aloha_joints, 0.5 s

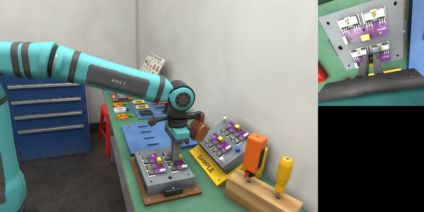R joints 50 -3 109 0 73 -7, 423 -424 60, 0 1 -100, 68 73 0, 14. Base. Camera -185 -689 497, 82 45 -36, 49 -87 3
[0.866, -0.045, 1.908, 0.004, 1.281, -0.117, 0.12, 0.000, 0.000, 0.000]

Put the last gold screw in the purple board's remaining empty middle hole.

[0.866, -0.045, 1.909, 0.004, 1.279, -0.116, 0.12, 0.000, 0.000, 0.000]
